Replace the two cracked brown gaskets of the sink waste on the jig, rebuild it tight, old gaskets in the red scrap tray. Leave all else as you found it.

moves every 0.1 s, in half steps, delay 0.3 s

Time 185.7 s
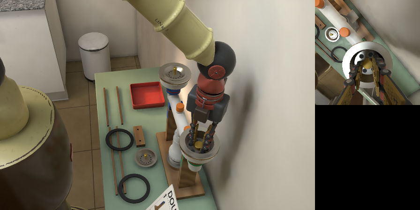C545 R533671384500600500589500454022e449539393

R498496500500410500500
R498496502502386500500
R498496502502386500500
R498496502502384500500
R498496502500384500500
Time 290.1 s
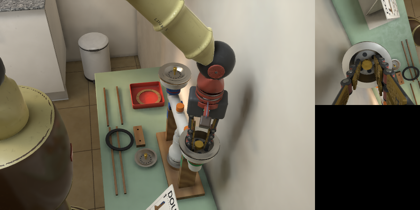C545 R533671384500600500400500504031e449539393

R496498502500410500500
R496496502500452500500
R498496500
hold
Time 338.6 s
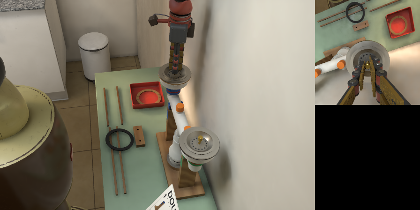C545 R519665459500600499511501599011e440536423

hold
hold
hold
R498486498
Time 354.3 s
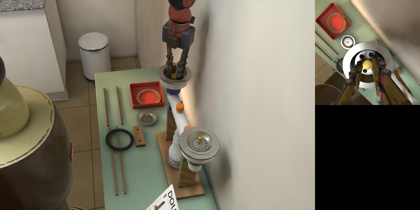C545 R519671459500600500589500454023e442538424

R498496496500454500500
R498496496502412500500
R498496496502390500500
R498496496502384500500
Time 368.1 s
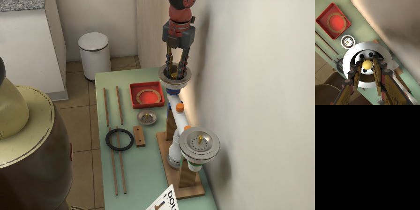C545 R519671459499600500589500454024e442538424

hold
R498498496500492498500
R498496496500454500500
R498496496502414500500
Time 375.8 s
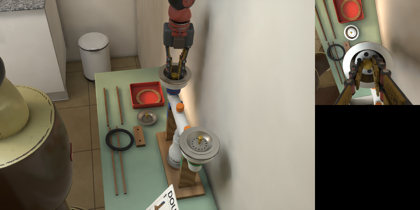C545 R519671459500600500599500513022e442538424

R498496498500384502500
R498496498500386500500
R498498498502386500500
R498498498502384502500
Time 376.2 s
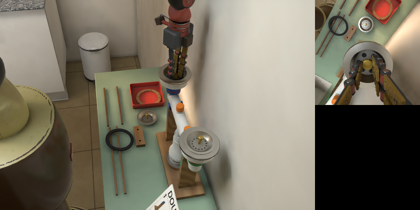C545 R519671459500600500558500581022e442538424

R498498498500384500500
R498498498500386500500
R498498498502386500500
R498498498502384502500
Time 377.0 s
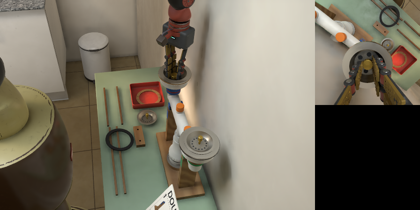C545 R519671459500600500415500553022e442538424

R498498496500384502500
R498498496500384502500
R498498496500392500500
R498498496500430500500
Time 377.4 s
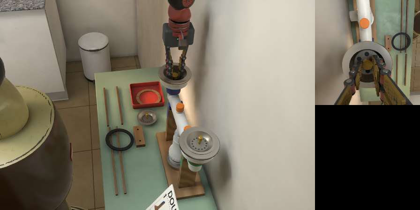C545 R519671459500600500403500475022e442538424

hold
R498498496500496500500
hold
R498498496500500500510
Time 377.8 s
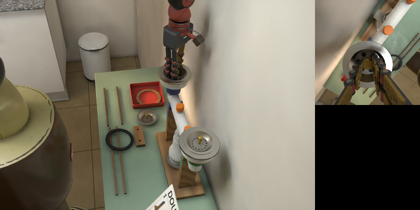C545 R519671459500600500436500423022e442538424

R498498496500500500509
hold
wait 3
R496496498500508500500
R496496498500546500500
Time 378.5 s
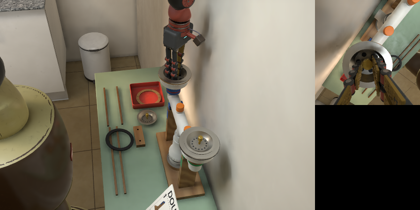C545 R519671459500600500437500423025e442538424

R498496498500590500500
R498496498500612500500
R498496498500616500500
R498496498498618498500
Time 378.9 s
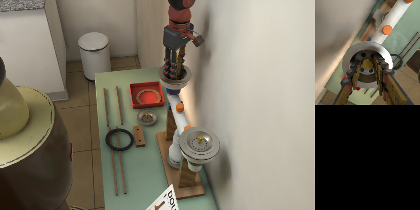C545 R519671459500600500433500426031e442538424

R498496498498618498500
R498498498500616500500
R498498496500616500500
R498496496500618500500
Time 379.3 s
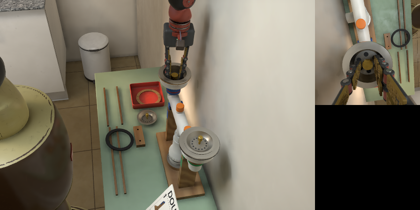C545 R519671459500600500400500505031e442538424

R498496498500618500500
R496496498500616498500
R496496498500616498500
R496496498500616500500
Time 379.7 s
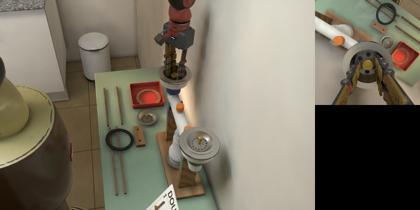C545 R519671459500600500437500577031e442538424

R498496496500618500500
R500498496500618500500
R498498498500616500500
R496496498500616500500
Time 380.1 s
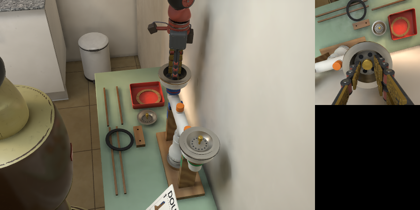C545 R519671459500600500504500600031e442538424

R496496498498610500500
R498496498500570500500
R498498498500528500500
hold
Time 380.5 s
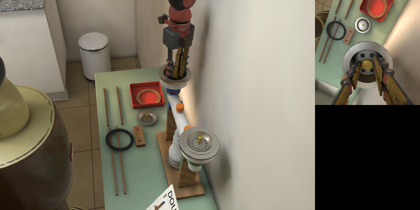C545 R519671459500600500583500556031e442538424

R498496498500500498483
hold
hold
hold
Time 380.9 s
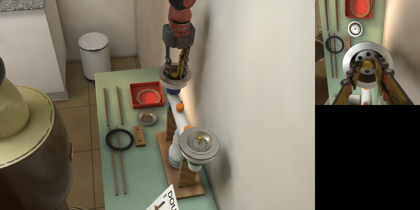C545 R519671459499600500596501527031e442539424

hold
hold
hold
hold
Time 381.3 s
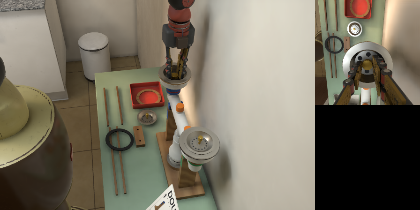C545 R518671459500600500596500528024e442538424

R498496496500492500500
R498496496500454500500
R498496496500412500500
R498496496500388500500
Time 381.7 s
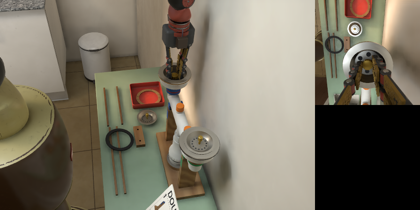C545 R519671459500600500596500528022e442538424

R500496498500382502500
R500496498500382502500
R498496498502382502500
R498498498502382500500
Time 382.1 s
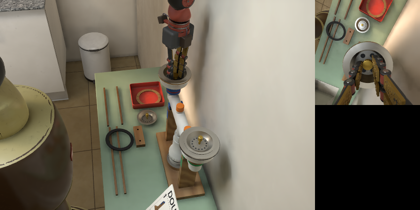C545 R518671459500600500570500571022e442538424

R498498498500384500500
R498498498500384500500
R498498498502382500500
R498498498502382500500
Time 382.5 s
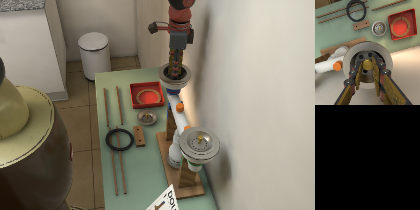C545 R519671459500600500494500600022e442538424

R498498498502384500500
R498498498502384502500
R498498498502382502500
R498498498500382502500
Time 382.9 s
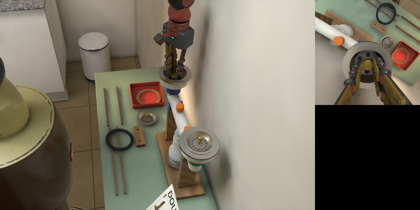C545 R519671459500600500422501563022e442538424

R498498498500384500500
R498498498502384500500
R496498498502390500500
R498494496500428500500
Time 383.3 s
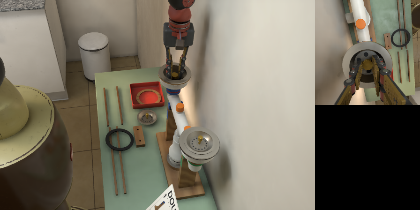C545 R519671459500600500401500485022e442538424

R498492498500472500500
R498490498
R498488498
R498490496
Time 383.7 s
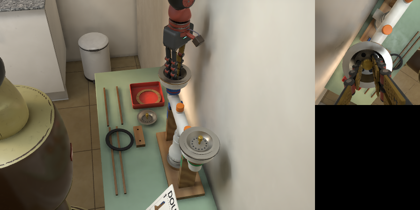C545 R519671459500600500435500424022e442538424

hold
hold
hold
R498484498
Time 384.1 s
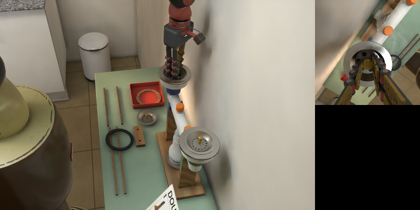C545 R519670459500600500436500423022e441538423

R496472498
R492454497
R481446492
R455450487
R426468481
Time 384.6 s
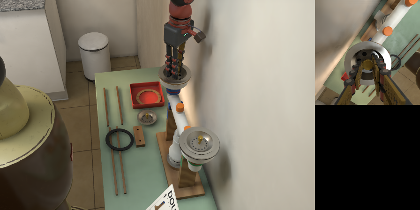C545 R519667459500600500436500423022e440537423

R404492479
R399516482
R419548490e483496504
R441572501500502502500e514512518
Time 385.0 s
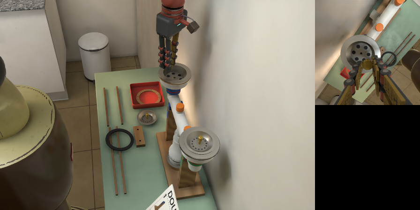C545 R511659457501600500436501423022e431531419

R467586510500512502500e533524528
R477586511500524502500e539532531
R481570510502534500500e533528528
R481554506502538498500e527522523
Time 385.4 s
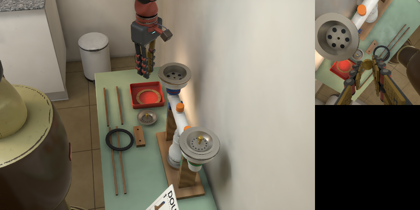C545 R494667456501600500436500424022e424529418

R480546502500540498500
R482546502500540498500
R483548504500540498500
R485548504500540500500
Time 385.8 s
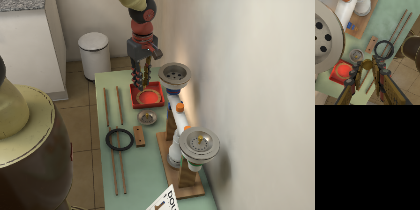C545 R490684458500600500421499439022e431534424

R485548504500540500500
R488548503502540500500
R488548501502540498500
R490550501500540498500
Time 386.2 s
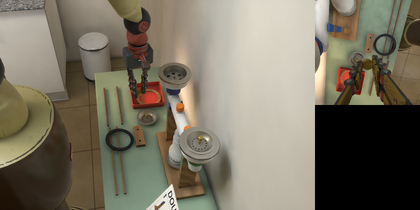C545 R487694460500600499407500464022e435539428

R494550503500540500500
R500550504500540500500
R502552502500540500500
R504552502500540498500
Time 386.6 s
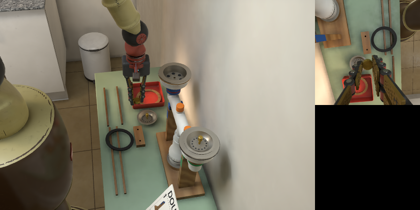C545 R485704460500600500401500489022e440545432

R506552503502540498500
R506554501502538498500
R504562498500532498500
R504566500500526498500
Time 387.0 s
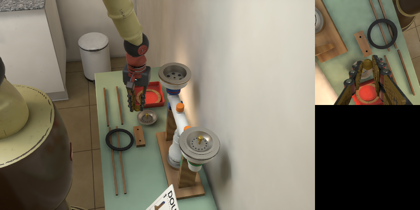C545 R486717462499600499402500521022e447553437

R502554500
R500534498
R498512498
R496502496500500500500
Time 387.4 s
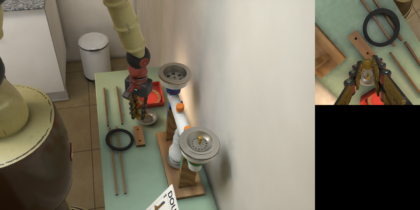C545 R487730462500600500410500544022e454563441

hold
hold
hold
hold
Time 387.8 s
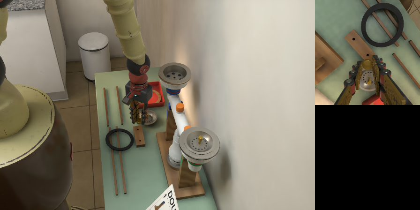C545 R487735462500600500411500545022e456567442

R498496500
R498494500
hold
R500496498
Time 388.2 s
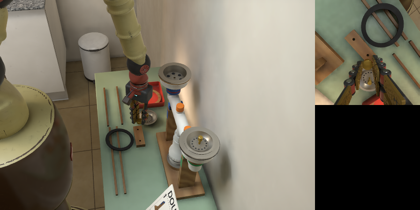C545 R487735462500600500411500545022e456567442

hold
hold
R495504493
R491512489
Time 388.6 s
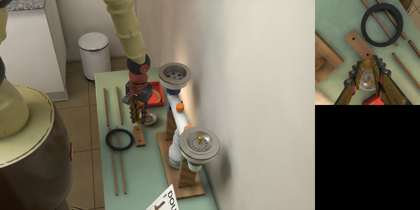C545 R487735463500600500411500545022e456567442

R490522485
R490526485
R491524487
R495518493
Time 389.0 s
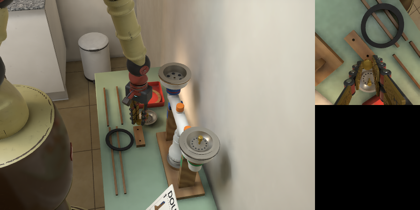C545 R487736462500600500411500545022e457568443

hold
R498500498
hold
hold
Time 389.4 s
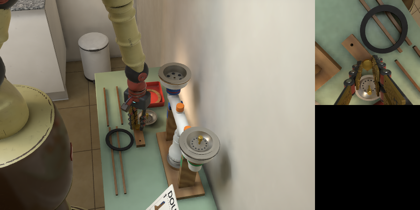C545 R485741460500600500411500545022e459572443

hold
R500500498
R500504498
R498504498
R498502498500500500510
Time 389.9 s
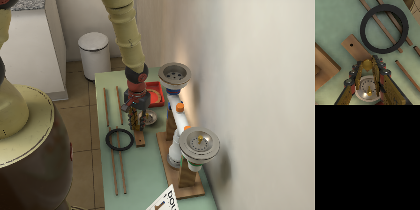C545 R485742460500600500411500545022e459573443

hold
hold
hold
hold
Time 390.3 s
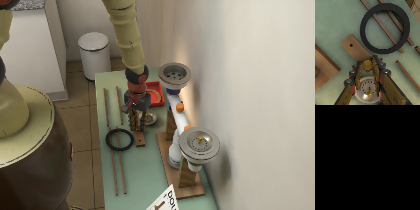C545 R486744460500600499411500545022e460574443

hold
hold
hold
hold
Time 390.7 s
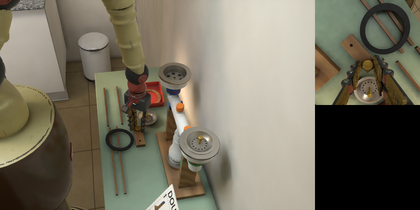C545 R486744460500600499411500545030e460574443

hold
R498486498
R498474498502500498540
R498452498502502498540
R495432495500502500540
R495408495500506500540
R493396493500512502540
